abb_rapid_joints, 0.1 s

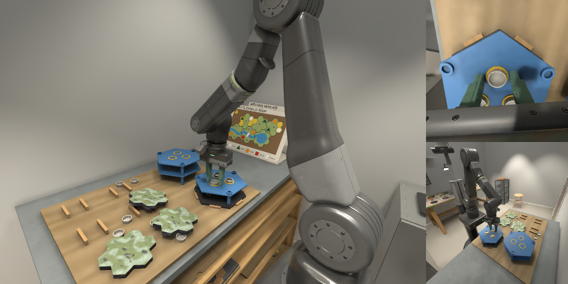R joints -1 31 101 0 48 76, 473 -55 86, 0 0 -100, 97 26 0, 40. Torso joints 464. Base. Camera -3 402 458, 70 -64 -32, -66 -75 5
MoveAbsJ [-1.3,30.9,101.2,0.1,48.1,76.3], vmax, fine, tool0;
g_MoveTo 39.7;
Set_torso [463.7];
Set_base [0.0,0.0,0.0];

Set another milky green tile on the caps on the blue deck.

MoveAbsJ [-1.9,29.3,100.7,0.1,50.2,77.1], vmax, fine, tool0;
g_MoveTo 79.7;
Set_base [0.0,0.1,0.0];
